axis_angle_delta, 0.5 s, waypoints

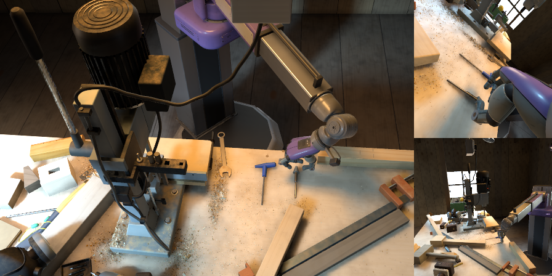R 696 -201 38, -1 1 -100, -70 -71 0, 14, tips 17 25 104, 18 70 106, 6 37 87, -9 32 78, -18 32 70. Camera 1225 -795 1174, -56 31 -77, 59 80 -10

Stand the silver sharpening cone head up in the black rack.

position: -0.1 0.0 -4.1; rotation: -0.54 0.76 -0.37 0.1; gripper: 1.4; thumb: 0.0 0.0 0.0; index: 0.0 0.0 0.0; middle: 0.1 0.0 0.0; ring: 0.0 0.0 0.0; little: 0.0 0.0 0.1
